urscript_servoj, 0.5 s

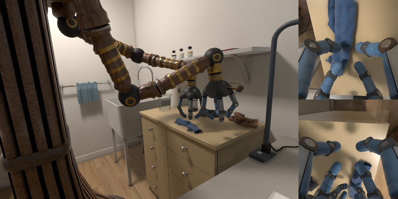R joints -43 26 67 108 -21 -107 -167, 645 -327 259, 17 0 -99, -69 71 -12, 50, tips 0 -35 179, 35 0 179, 0 35 179, -35 0 179. L joints 5 68 -99 73 73 -77 -65, 645 -132 215, -4 0 -100, 73 68 -3, 47, tips 0 34 178, 33 0 179, 0 -33 178, -33 0 179. Torso joints 462. Base. Camera 0 -781 494, 48 86 -18, 86 -50 -7
servoj([-0.7526, 0.4549, 1.1690, 1.8824, -0.3658, -1.8743, -2.9091]) # right
rq_move(190) # right
set_thumb([0.000, -0.035, 0.179]) # right
set_index([0.035, 0.000, 0.179]) # right
set_middle([0.000, 0.035, 0.179]) # right
set_ring([-0.035, 0.000, 0.179]) # right
servoj([0.0828, 1.1909, -1.7278, 1.2750, 1.2804, -1.3362, -1.1390]) # left
rq_move(194) # left
set_thumb([0.000, 0.034, 0.178]) # left
set_index([0.033, 0.000, 0.179]) # left
set_middle([0.000, -0.033, 0.178]) # left
set_ring([-0.033, 0.000, 0.179]) # left
set_torso([0.462])
set_base([0.000, 0.000, 0.0000])

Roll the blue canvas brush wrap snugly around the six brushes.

servoj([-0.7539, 0.4532, 1.1703, 1.8806, -0.3641, -1.8715, -2.9078]) # right
rq_move(189) # right
set_middle([0.000, 0.034, 0.179]) # right
servoj([0.1589, 1.2277, -1.7402, 1.3499, 1.2648, -1.3381, -1.1099]) # left
rq_move(193) # left
set_thumb([0.000, 0.034, 0.179]) # left
set_index([0.034, 0.000, 0.179]) # left
set_middle([0.000, -0.034, 0.179]) # left
set_ring([-0.034, 0.000, 0.179]) # left
set_torso([0.464])
